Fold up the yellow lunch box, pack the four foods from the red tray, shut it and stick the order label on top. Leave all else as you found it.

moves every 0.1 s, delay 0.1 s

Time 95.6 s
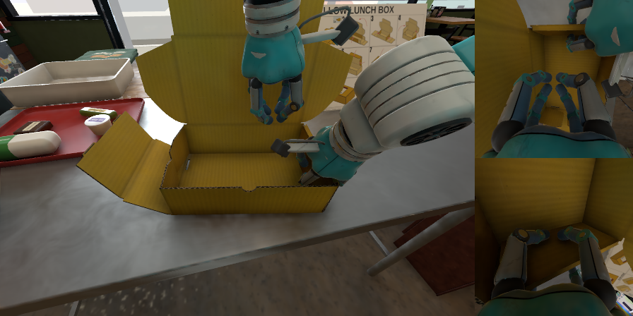C542 R541563314499588547570467564021t500482622i516500622m500516621r483500621e610492286 L515536320518596521572501431016t500515623i515500623m500486623r485500623e444448297 E500542

Rt500502502i498500502m500499502r501500502 L446493492507501499500t500506500i507500500m500493500r493500500e457475495
L444494492508501499500t500503500i504500500m500496500r496500500
Rt500502501i498500501r502500501 L443494492508502499500t500506500i506500500m500493500r494500500
Rt500505500i495500500m500496500r504500500 L456495494506501499500t500505500
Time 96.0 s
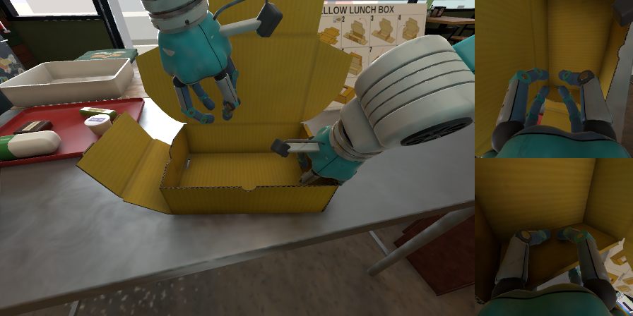C542 R541563314499588547570467564019t500484623i516500624m500516623r484500623e610492286 L491533318520593532571509430027t500520623i520500623m500480623r480500623e423439294 E500542

Rt500506500i500500499m500495500r505500500 L480498497
Rt500502500i499500500m500499500r501500500 Lr498500500
Rt500502498i494500497m500495497r505500497
Ri493500497
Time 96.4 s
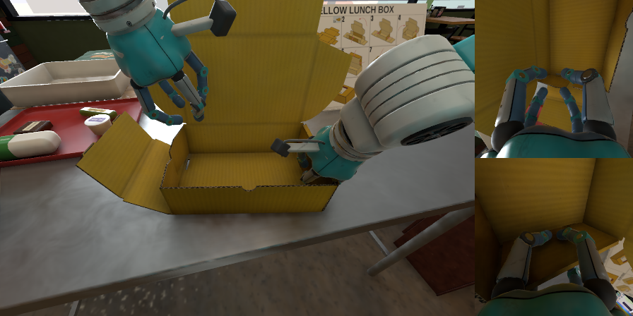C542 R541563314499588547570467564016t500486624i515500623m500515623r485500623e610492286 L486533317521592534571510430035t500524623i523500623m500476623r477500623e418438293 E500542

L498498499t500502500i503500500m500498500r497500500
R500498499i495500498 L475496497504501499500
L446495495509502498500t500502500i503500500m500498500
L436496493509502497500t500504500i504500500m500496500r496500500e434503471
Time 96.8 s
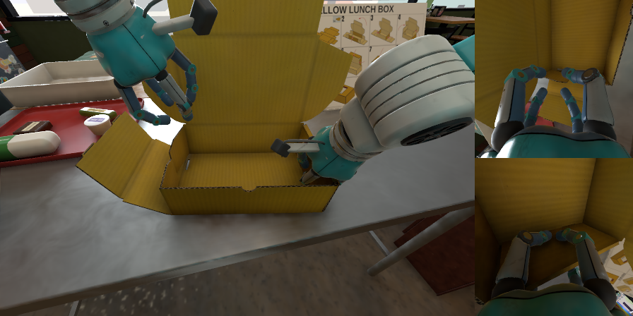C542 R541563314499588547570467564015t500486623i513500623m500514622r486500622e610492286 L474532316522589539570513430038t500526623i526500623m500474623r474500623e406439288 E500542

L440497494507502496500t500503500i503500500m500497500r498500500e439504465
L447500496505504494500t500505500i505500500m500494500r495500500e441509459
L448503498503505492500t500502500i503500500m500497500r497500500e443516453
L448506499501505491500t500506500i506500500m500494500r494500500e448518449
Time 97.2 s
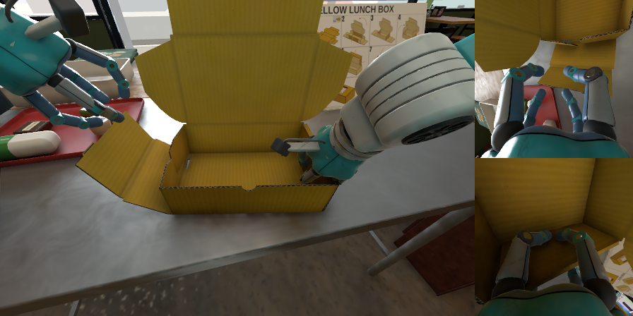C542 R541563314499588547570467564015t500486623i513500623m500514622r486500622e610492286 L450532315533584544567512427047t500530623i530500623m500470623r470500623e379442270 E500542

L451506500500505490500t500504500e464510455
L467504500500504493500e482502472
L487500500e494499490
Le499500499
